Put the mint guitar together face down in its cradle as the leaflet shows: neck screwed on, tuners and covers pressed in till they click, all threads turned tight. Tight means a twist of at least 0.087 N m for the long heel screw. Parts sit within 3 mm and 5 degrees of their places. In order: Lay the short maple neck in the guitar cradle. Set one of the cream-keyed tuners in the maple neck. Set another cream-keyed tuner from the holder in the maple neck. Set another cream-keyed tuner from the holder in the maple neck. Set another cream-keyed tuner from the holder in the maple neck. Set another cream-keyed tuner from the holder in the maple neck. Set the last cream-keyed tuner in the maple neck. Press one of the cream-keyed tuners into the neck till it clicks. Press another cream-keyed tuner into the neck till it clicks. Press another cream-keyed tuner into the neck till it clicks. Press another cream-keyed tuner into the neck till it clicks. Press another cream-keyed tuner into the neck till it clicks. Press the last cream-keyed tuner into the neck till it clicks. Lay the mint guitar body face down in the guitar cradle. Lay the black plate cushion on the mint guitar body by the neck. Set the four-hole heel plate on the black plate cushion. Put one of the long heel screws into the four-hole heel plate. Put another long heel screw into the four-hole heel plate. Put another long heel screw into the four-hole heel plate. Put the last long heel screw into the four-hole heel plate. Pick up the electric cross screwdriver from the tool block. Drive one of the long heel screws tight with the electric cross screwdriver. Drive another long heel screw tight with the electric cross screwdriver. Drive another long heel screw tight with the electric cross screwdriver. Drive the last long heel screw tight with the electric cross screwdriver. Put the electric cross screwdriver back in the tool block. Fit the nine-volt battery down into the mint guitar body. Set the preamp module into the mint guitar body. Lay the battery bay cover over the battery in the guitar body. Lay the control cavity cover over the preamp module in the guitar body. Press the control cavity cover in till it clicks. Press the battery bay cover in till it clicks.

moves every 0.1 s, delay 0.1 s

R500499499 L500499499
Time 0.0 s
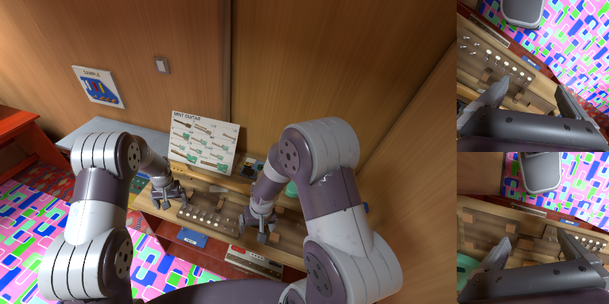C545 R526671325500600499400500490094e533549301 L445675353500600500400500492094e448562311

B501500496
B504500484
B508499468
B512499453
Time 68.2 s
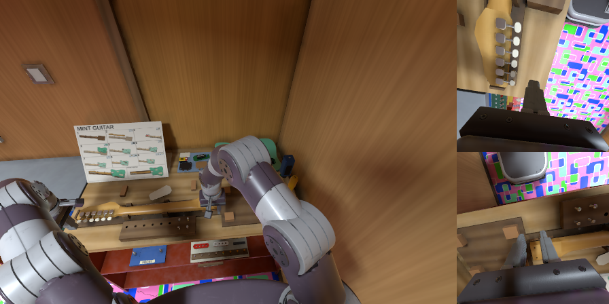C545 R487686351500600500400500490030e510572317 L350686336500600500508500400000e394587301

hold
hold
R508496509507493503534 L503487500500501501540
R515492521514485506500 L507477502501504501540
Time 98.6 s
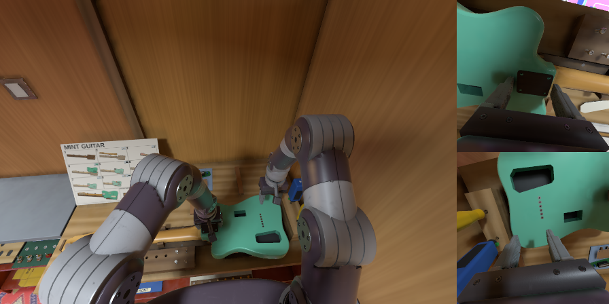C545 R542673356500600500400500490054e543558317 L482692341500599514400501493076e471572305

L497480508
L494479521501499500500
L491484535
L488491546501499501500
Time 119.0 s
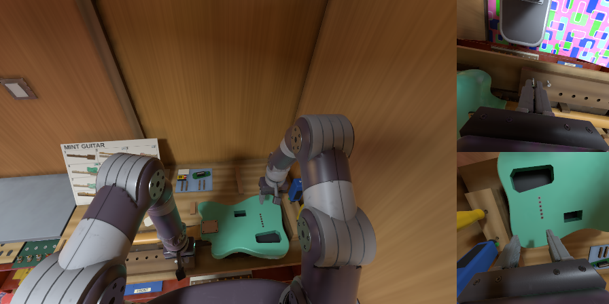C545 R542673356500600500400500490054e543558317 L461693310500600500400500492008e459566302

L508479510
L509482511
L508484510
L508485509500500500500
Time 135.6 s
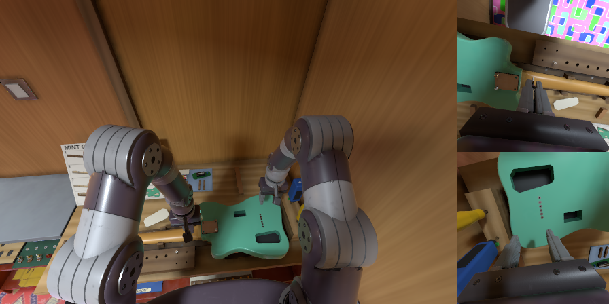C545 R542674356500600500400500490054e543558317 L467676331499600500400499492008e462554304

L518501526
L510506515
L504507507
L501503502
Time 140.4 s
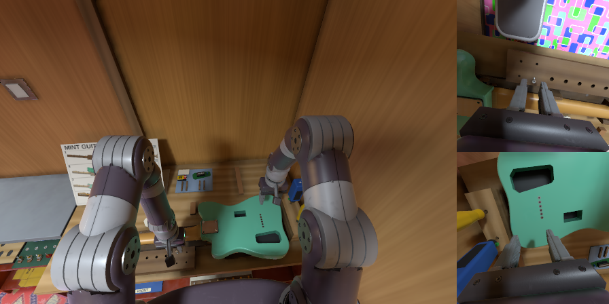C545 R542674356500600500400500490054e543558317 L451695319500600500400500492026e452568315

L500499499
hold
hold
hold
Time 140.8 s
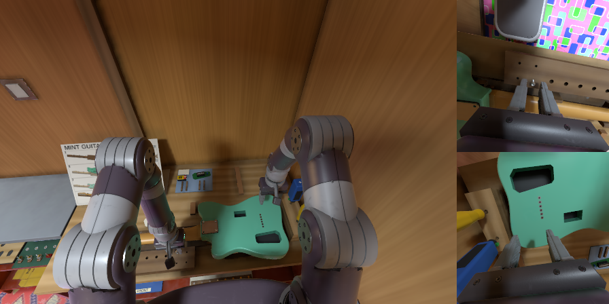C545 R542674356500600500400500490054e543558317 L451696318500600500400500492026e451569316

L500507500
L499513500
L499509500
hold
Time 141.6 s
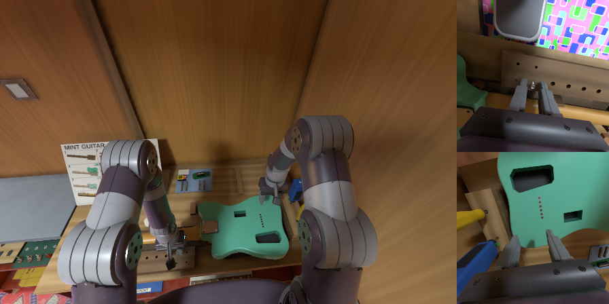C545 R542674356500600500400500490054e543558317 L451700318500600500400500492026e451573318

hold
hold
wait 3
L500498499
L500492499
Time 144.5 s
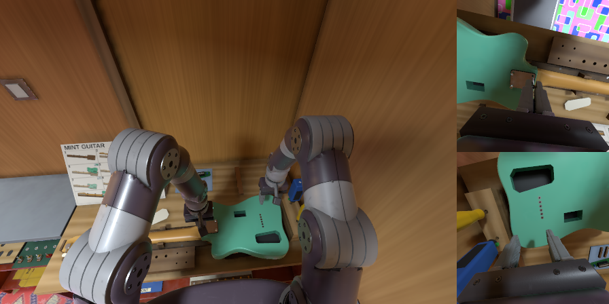C545 R542674356500600500400500490054e543558317 L476678334500600500400500491008e467557305

L500508500
L500508499
L499508499
L499507499
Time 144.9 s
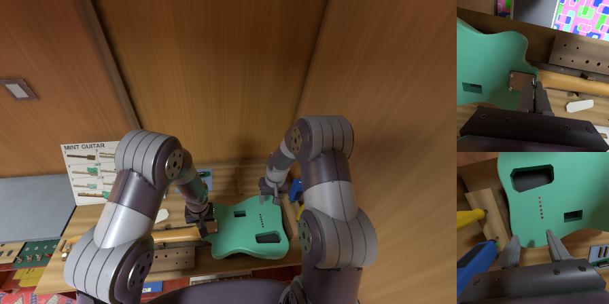C545 R542674356500600500400500490054e543558317 L476682334500600500400500491008e468559307

L500504499
L500501499
hold
hold
L500506499
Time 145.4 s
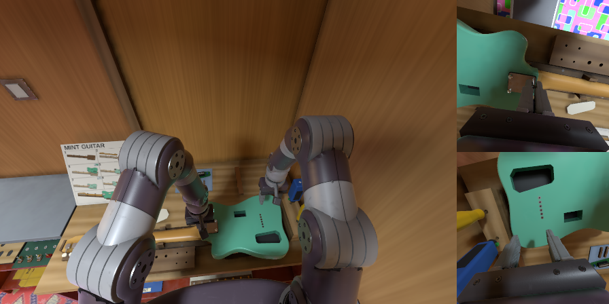C545 R542674356500600500400500490054e543558317 L476684334500600500400500491008e468561309

L500513499
L499514499
L499511499
L500507499
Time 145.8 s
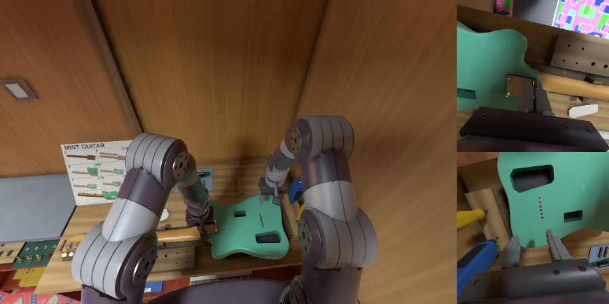C545 R542674356500600500400500490054e543558317 L476688334500600500400500491008e469565311

L500502499
hold
hold
L500499499500500500518
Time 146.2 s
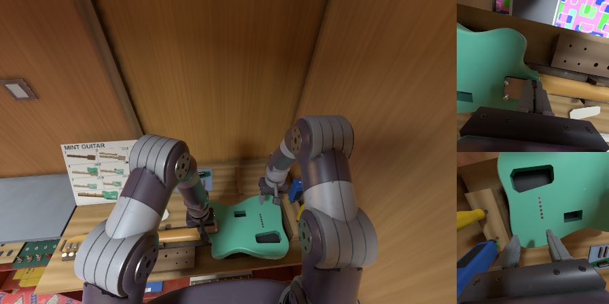C545 R542674356500600500400500490054e543558317 L476690334500600500400500491008e469566312

hold
hold
hold
hold
L499494499
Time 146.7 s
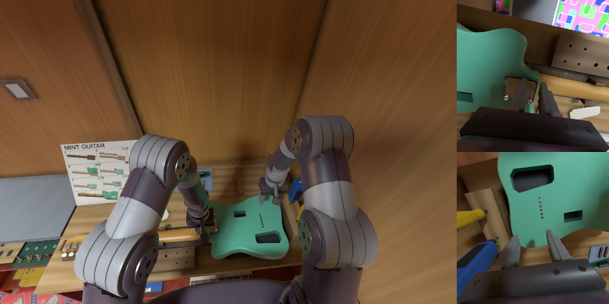C545 R542674356500600500400500490054e543558317 L476690334500600500400500491026e469566312

L499489499
L500491499
hold
hold
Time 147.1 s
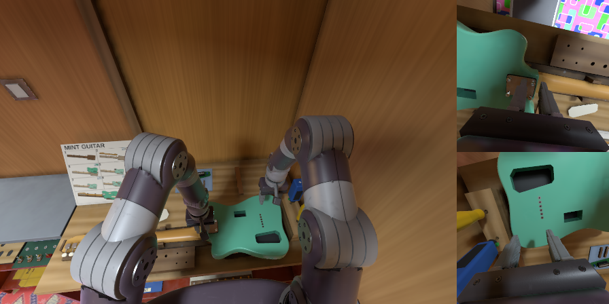C545 R542674356500600500400500490054e543558317 L476687334500600500400500491026e469564311

hold
R500497499e500498501 L499497499e501497504
R500490499e500491501 L499490499e501490504
R499482499e500484501 L500483499e500483502
R499479498e500481501 L500480499e500481501
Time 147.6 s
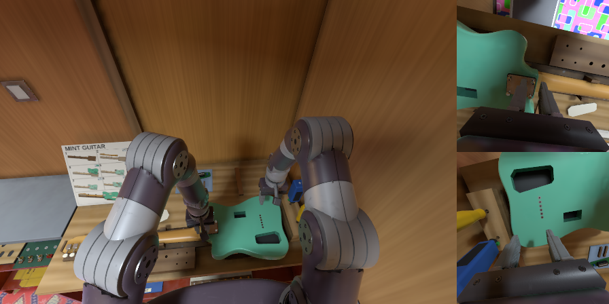C545 R542674356500600500400500490054e543559317 L476688334500600500400500491026e469564311

R499481499e500482501 L499481499e500482501
R500488499e500489501 L499488499e500490500
Le500497499
hold
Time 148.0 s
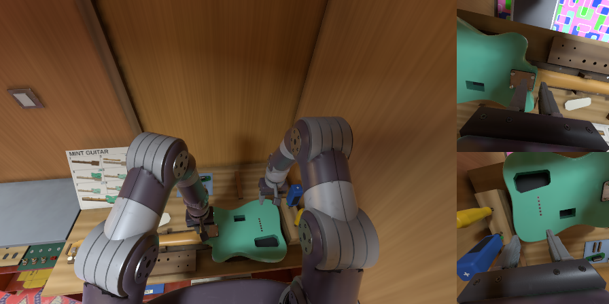C545 R542674356500600500400500490054e543559317 L476688334500600500400500491026e469564312

hold
hold
R507484501500500500514 L493499515503500500530
R517470504 L486499532506501500500
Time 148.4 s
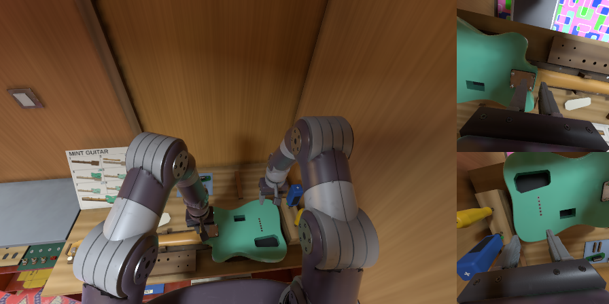C545 R542674355500600500400500490056e543558317 L475687335500600500400500491027e469564311

R526465508 L480499543508501501500
R535467510 L477499550510501501500
R544479513500500499500 L476498553510501501500
R548493514 L476498553510500501500
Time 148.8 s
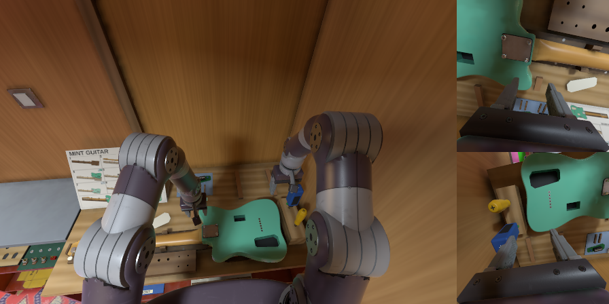C545 R555660360499600501400499490068e549553311 L467687355500599512400501493056e463567316

R542501512499501499500 L476498554510500501500
R532502509 L476498554511501501500
R518501504 L476498553511501501500
L475498553511501501500
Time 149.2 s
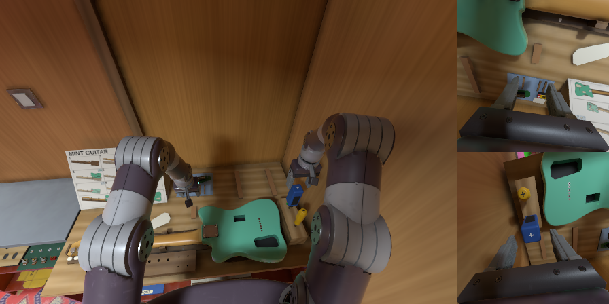C545 R569660364499600500400499491068e557556314 L458687375499597524400501493056e456573321

L474498552510500501500
L475497553510500501500
L475498552508501501500
L475498549506500501500
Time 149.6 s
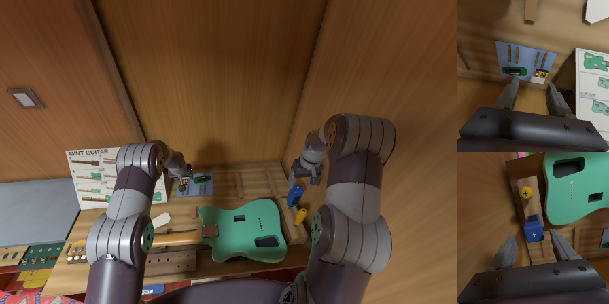C545 R571660365500600500400500491068e558556314 L447687401498592538400500494056e450583327

L479498539504500500500
L484499528
L491499514
L497498504
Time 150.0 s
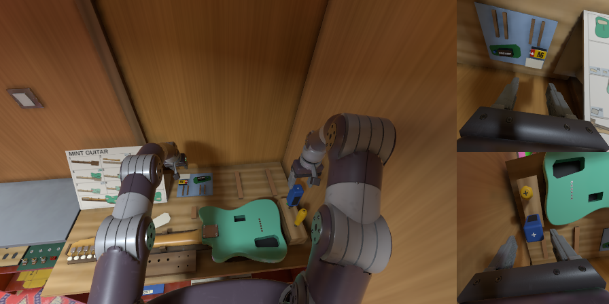C545 R571660364500600500400500491068e558556314 L439687416498591542400500495056e445597331

L500498500
hold
hold
hold
R499507499500500500497
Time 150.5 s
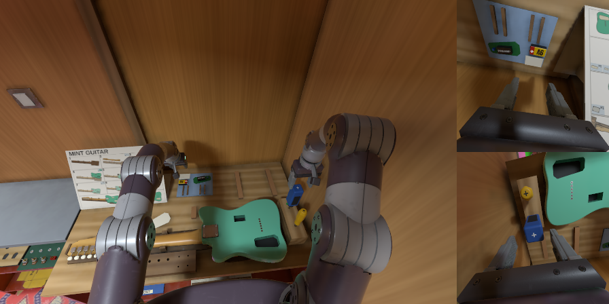C545 R571660364500600500400500491068e558556314 L439687416498591542400500495056e445599332

R498516499
R498520499501499500500
R498520500
R499521499
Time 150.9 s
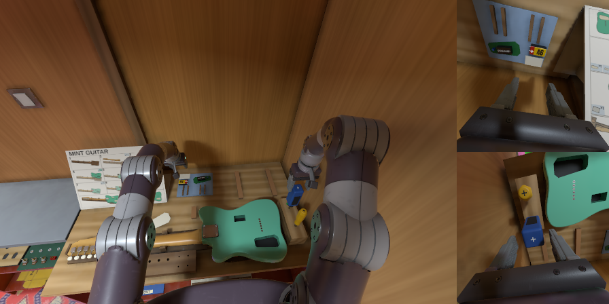C545 R571666365500600500400500490065e559559316 L439687416498591542400500495056e445599332

R499522499
R499522498
R499520499
R500511499
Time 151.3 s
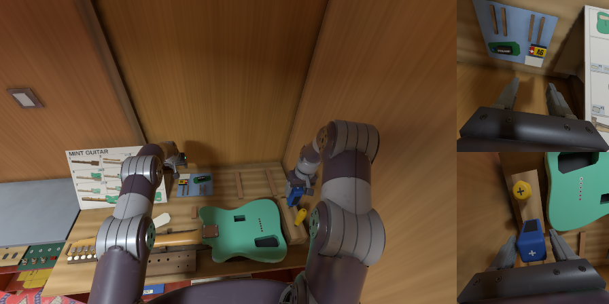C545 R571676364500600500400500490065e560565321 L439687416498591542400500495056e445598332

hold
hold
R499499498
R499499499500500500460
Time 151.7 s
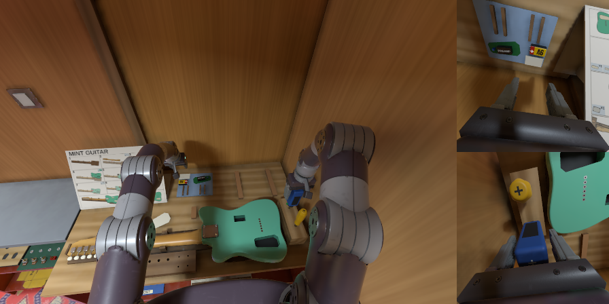C545 R571679364500600500400500490065e560567322 L439687416498591542400500495056e445598332

R500499499500500500460
R500499499500500499460
R500499499500500499490
R500499499500500500490
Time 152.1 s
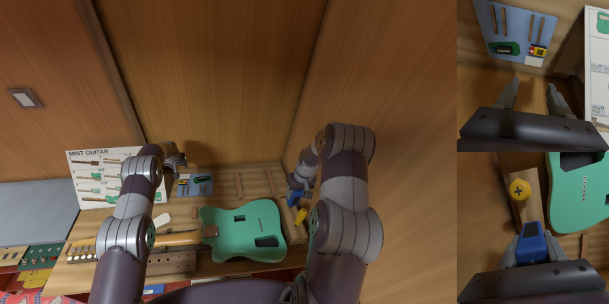C545 R571679364500600500400500490046e560567322 L439687416498591542400500495056e445598332

R500499499500500500490
R500497499
R500484499
R500468499
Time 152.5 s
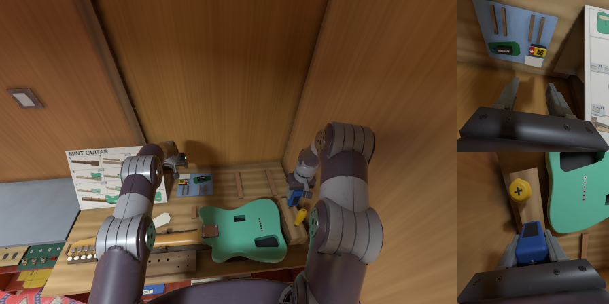C545 R571679364500600500400500490046e560567322 L439687416498591542400500495056e445598332

R500458498
R499455498
R498456498
R495461498
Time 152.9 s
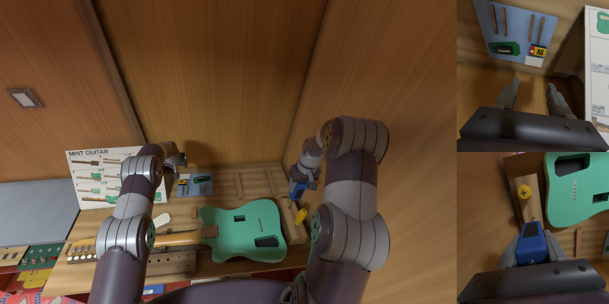C545 R571666364500600500400500490046e558558315 L439687416498591542400500495056e445598332

R485472496
R474485492
R462493488
R453497486
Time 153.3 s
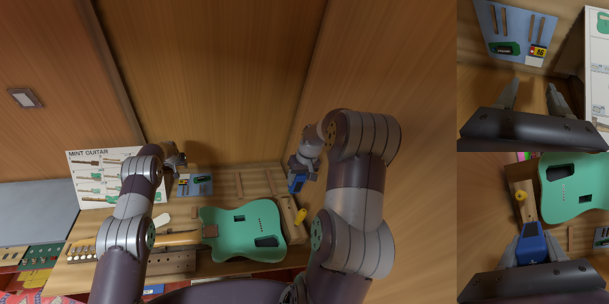C545 R565652363500600500400500490046e554551309 L439687416498591542400500495056e445598332

R449498485
R449498485
R449499485
R449499485
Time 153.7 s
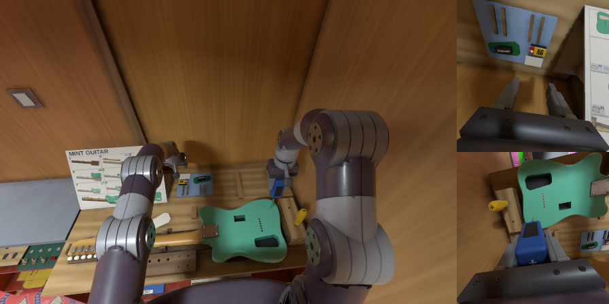C545 R544652357501600500400501490046e544548305 L439687416498591542400500495056e445598332

R448499485
R449499485
R449499485
R449499485
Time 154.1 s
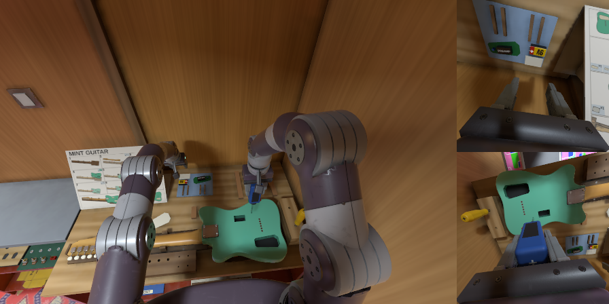C545 R522653351501600500400501490046e534547302 L439687416498591542400500495056e445599332

R449499485
R450499485
R454499486
R460500488
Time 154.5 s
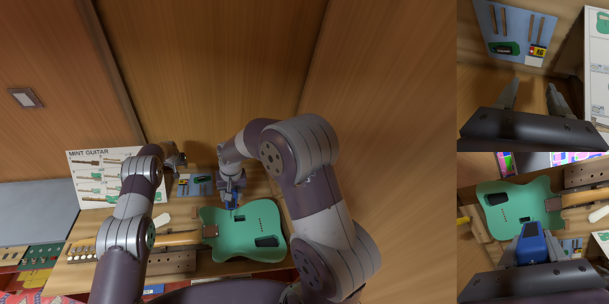C545 R503653346502600500400502490046e524548300 L439687416498591542400500495056e445599332

R472504492
R486509496
R495507498
hold
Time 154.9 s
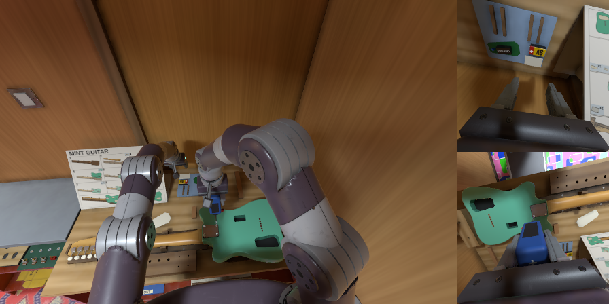C545 R489655342501600500400501490046e518551300 L439687417498591542400500495056e446599332

hold
hold
hold
hold
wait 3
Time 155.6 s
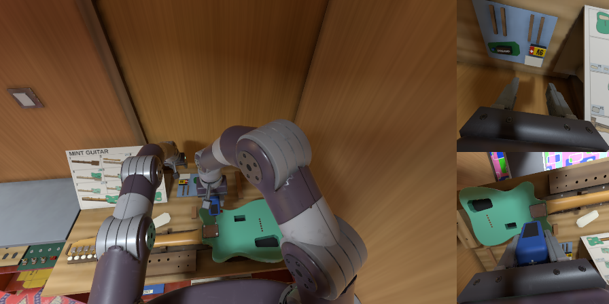C545 R488656342501600500400501490046e517551300 L439687416498591542400500495056e445599332

hold
R501498498
hold
R501498499
hold
R501499499
R501501499
R501503500
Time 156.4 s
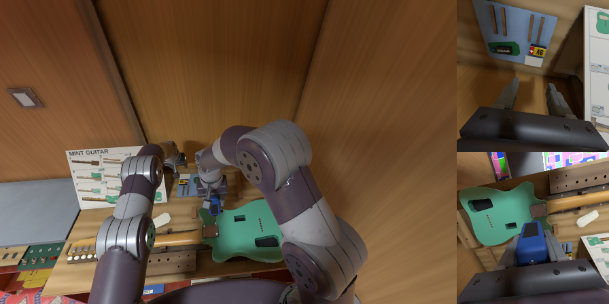C545 R488656342501600500400501490046e517551300 L439687416498591542400500495056e445599332

R501503500
R501502499
R501502499
R501502499
